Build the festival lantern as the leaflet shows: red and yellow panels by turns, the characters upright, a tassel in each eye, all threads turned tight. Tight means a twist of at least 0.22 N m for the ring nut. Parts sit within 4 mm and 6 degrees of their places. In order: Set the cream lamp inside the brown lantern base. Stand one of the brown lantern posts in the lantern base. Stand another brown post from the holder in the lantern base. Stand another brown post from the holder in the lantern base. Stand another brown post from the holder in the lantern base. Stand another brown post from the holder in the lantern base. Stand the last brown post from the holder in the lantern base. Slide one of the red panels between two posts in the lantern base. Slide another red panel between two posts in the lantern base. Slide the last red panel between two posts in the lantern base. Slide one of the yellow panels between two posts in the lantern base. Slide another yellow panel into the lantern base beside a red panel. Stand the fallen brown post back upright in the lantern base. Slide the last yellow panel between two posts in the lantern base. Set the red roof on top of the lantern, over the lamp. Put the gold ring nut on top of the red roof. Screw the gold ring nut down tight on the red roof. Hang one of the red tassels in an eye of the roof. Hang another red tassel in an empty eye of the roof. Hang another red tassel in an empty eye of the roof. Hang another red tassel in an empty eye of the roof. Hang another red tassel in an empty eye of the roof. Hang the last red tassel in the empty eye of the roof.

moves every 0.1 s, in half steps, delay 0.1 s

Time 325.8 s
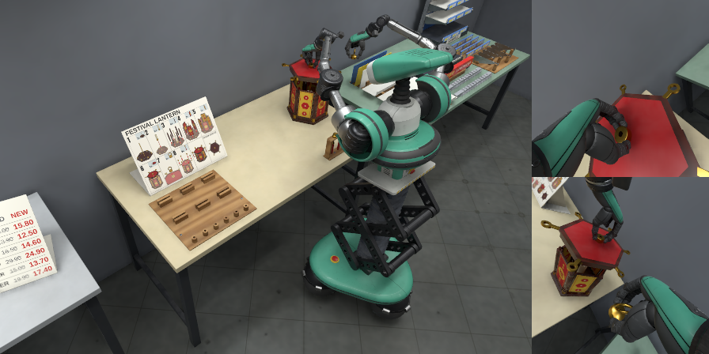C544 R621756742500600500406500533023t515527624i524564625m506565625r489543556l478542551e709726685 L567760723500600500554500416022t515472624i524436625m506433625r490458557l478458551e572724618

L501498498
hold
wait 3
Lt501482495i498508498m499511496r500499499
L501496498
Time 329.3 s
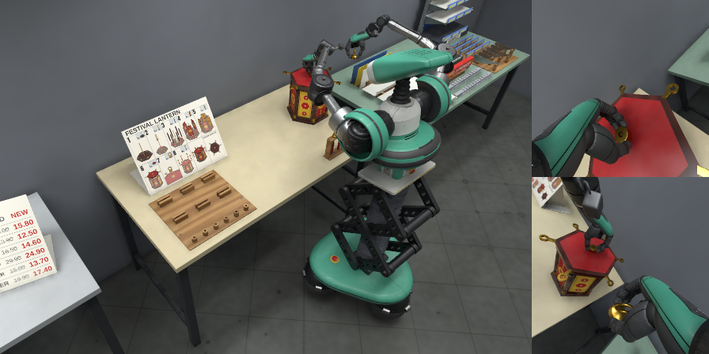C544 R621756742500600500406500533023t515527624i524564625m506565625r489543556l478542551e709726685 L569773722500600501547501412023t515472624i524436625m507433625r490457556l478458551e563729615

L501510498
L501506498
Lt500484495
hold
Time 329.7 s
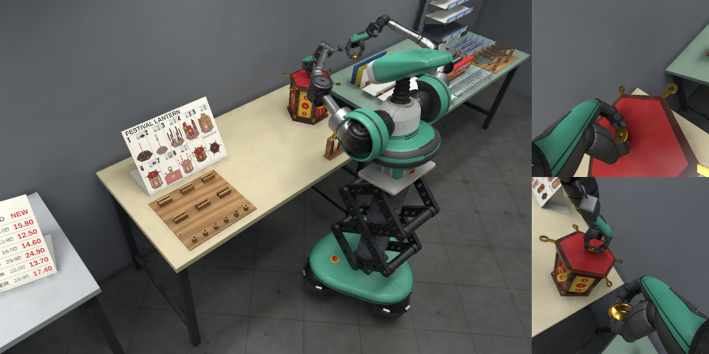C544 R621756742500600500406500533023t515527624i524564625m506565625r489543556l478542551e709726685 L569775722500600501545501411023t515472624i524437625m507434625r490457556l478458551e563730615

hold
L501502498t500482495i499507498m499510496
L501504498t500481495i498508498m499511496
L500504500
hold
Lt501482495
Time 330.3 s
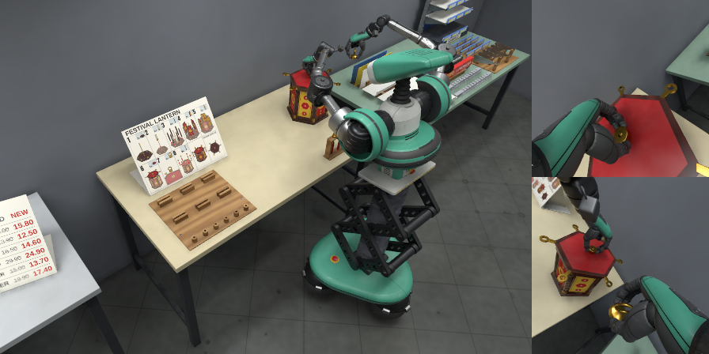C544 R621756742500600500406500533023t515527624i524564625m506565625r489543556l478542551e709726685 L569775722500600502545501411022t515472624i523437625m506433625r490457556l478458551e563730615

Lt501483495i499507498
Lt500484495m500510496
L503498500499496502500i499506498
L503494500497494500500
L503494500t501483495
L501494498500496500500
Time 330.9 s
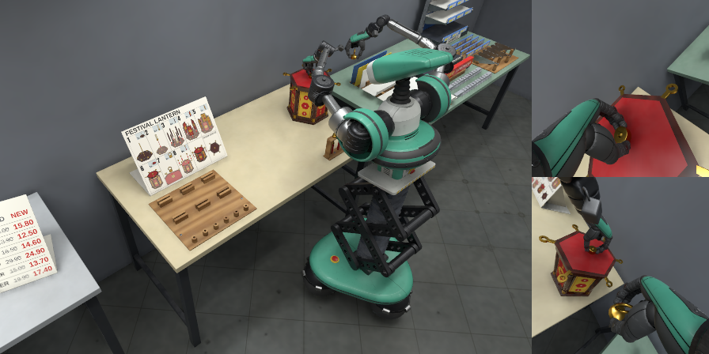C544 R621756742500600500406500533023t515527624i524564625m506565625r489543556l478542551e709726685 L569775722500600500548500412022t514472624i523436625m507433625r490457556l478458551e564730616

L501496498500492500500
L501498498500492500500t501482495i499507498m499511496
L501498498500504500500
L501498498502516501500
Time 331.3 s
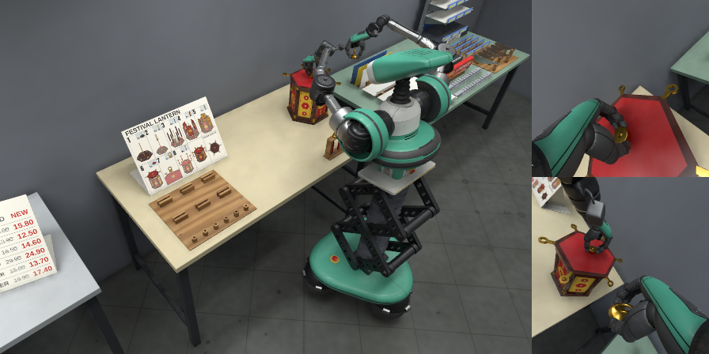C544 R621756742500600500406500533023t515527624i524564625m506565625r489543556l478542551e709726685 L569775722500600500551500414022t514472624i523436625m506433625r490457556l478458551e565730616

L501498498500504500500
L500498500500488500500
L500498500500496500500
L501498498500512500500
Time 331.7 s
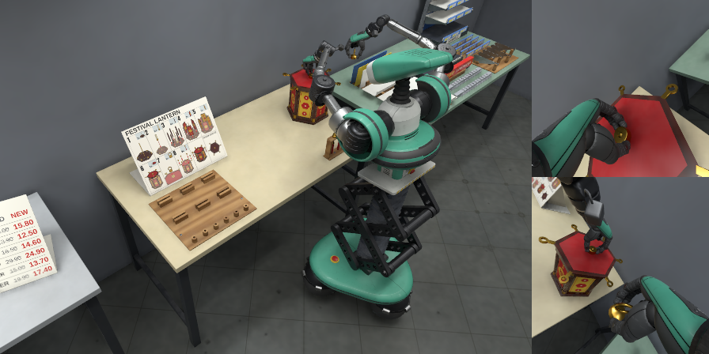C544 R621756742500600500406500533023t515527624i524564625m506565625r489543556l478542551e709726685 L569775722500600500550500414022t514472624i523436625m506433625r490457556l478458551e565730616

L500498497500502500500
L500498497500488500500
L501498498500496500500
L501498498500512500500
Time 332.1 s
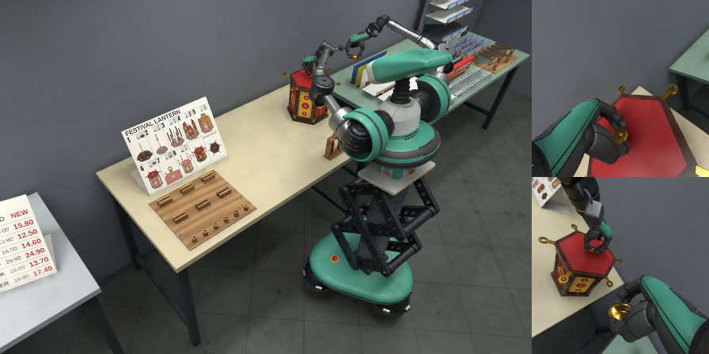C544 R621756742500600500406500533023t515527624i524564625m506565625r489543556l478542551e709726685 L569775722500600500550500413022t514472624i523436625m506433625r490457556l478458551e565730616

L501498498500504500500t502483495
L500498500500488500500
L501498498500496500500e504492501
L501498498500512500500
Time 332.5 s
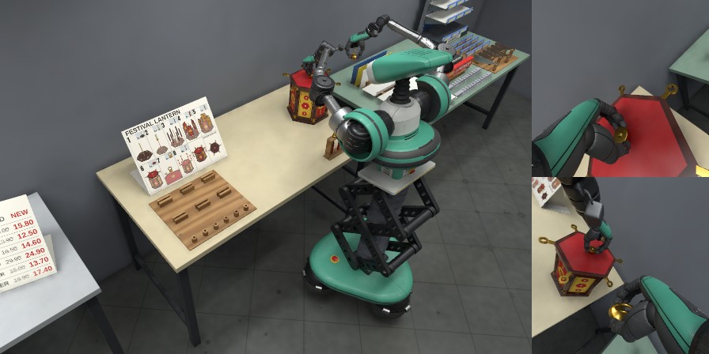C544 R621756742500600500406500533023t515527624i524564625m506565625r489543556l478542551e709726685 L569775722500600500550500413022t514472624i523436625m506433625r490457556l478458551e565730616

L500498497500504500500
L500498500500488500500
L501496498500496500500
L501496498502512501500
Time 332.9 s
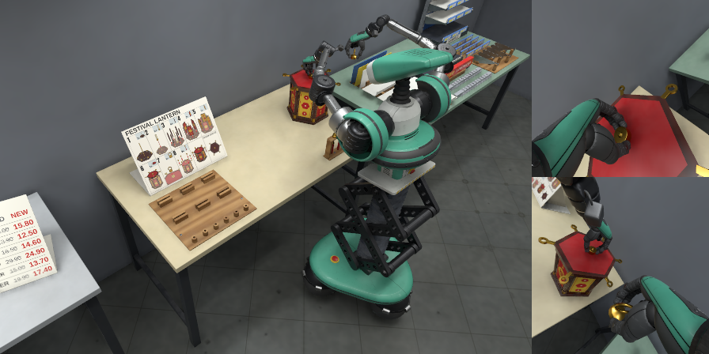C544 R621756742500600500406500533023t515527624i524564625m506565625r489543556l478542551e709726685 L569775722500600500551500414022t514472624i523437625m506433625r490457556l478458551e565730616

L500498497500504500500
L500498500500488500500
L501498498500496500500
L501498498500512500500
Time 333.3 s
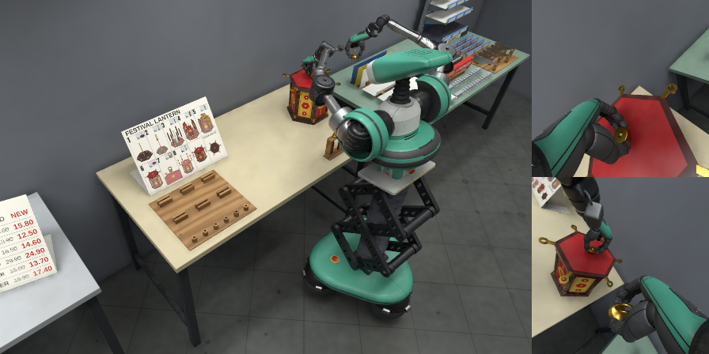C544 R621756742500600500406500533023t515527624i524564625m506565625r489543556l478542551e709726685 L569775722500600500550500414022t514472624i523437625m506433625r490457556l478458551e565730616

L501498498500502500500
L501498498500488500500
L501498498500496500500
L501498498500512500500
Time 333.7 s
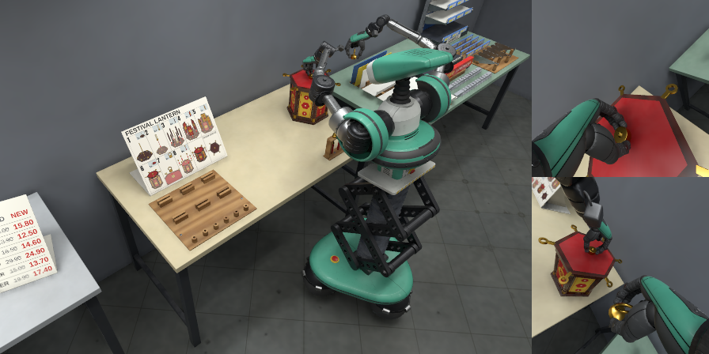C544 R621756742500600500406500533023t515527624i524564625m506565625r489543556l478542551e709726685 L569775722500600500550500414022t514472624i523437625m506433625r490457556l478458551e565730616

L501500498500508500500
L500502497500496500500
L501504498
Rt501515496 L501504498
